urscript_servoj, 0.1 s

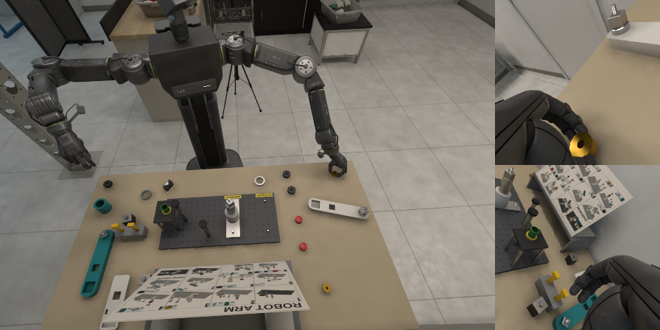R joints 72 104 -63 120 98 -60 2, 402 -419 289, 0 0 -100, 97 26 0, 40, tips 12 13 104, 20 65 105, 6 65 105, -8 34 55, -18 33 50. L joints 80 59 -122 64 55 -28 93, 575 525 3, 12 -12 -99, -68 -74 0, 21, tips 13 -24 104, 20 -57 105, 5 -57 105, -8 -34 49, -18 -34 44. Torso joints 751. Base. Camera 1025 -17 899, -57 15 -81, 30 95 -3
servoj([1.2638, 1.8217, -1.0917, 2.0898, 1.7071, -1.0441, 0.0350]) # right
rq_move(129) # right
set_thumb([0.012, 0.013, 0.104]) # right
set_index([0.020, 0.065, 0.105]) # right
set_middle([0.006, 0.065, 0.105]) # right
set_ring([-0.008, 0.034, 0.055]) # right
set_little([-0.018, 0.033, 0.050]) # right
servoj([1.3903, 1.0318, -2.1209, 1.1232, 0.9538, -0.4970, 1.6145]) # left
rq_move(189) # left
set_thumb([0.013, -0.024, 0.104]) # left
set_index([0.020, -0.057, 0.105]) # left
set_middle([0.005, -0.057, 0.105]) # left
set_ring([-0.008, -0.034, 0.049]) # left
set_little([-0.018, -0.034, 0.044]) # left
set_torso([0.751])
set_base([0.000, 0.000, 0.0000])

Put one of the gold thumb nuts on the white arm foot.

servoj([1.2641, 1.8230, -1.0919, 2.0904, 1.7083, -1.0437, 0.0344]) # right
set_ring([-0.009, 0.033, 0.055]) # right
set_little([-0.018, 0.032, 0.050]) # right
servoj([1.4402, 1.0667, -2.1065, 1.2380, 0.8861, -0.5848, 1.6731]) # left
rq_move(235) # left
set_thumb([0.014, -0.039, 0.099]) # left
set_index([0.019, -0.050, 0.103]) # left
set_middle([0.005, -0.050, 0.102]) # left
set_ring([-0.008, -0.035, 0.047]) # left
set_base([0.000, 0.000, 0.0002])
